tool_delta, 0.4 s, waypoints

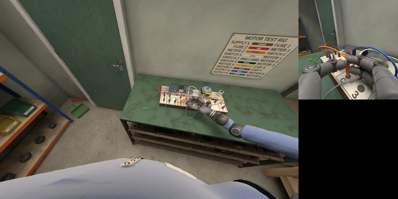R 325 653 509, -64 11 76, 77 13 63, 1, tips 0 -15 159, 15 4 160, -15 14 160. Base. Camera 754, 0 79 62, 100 1 0

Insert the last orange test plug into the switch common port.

R492500507500501501499t500503498i500499499m500497499 B500500500
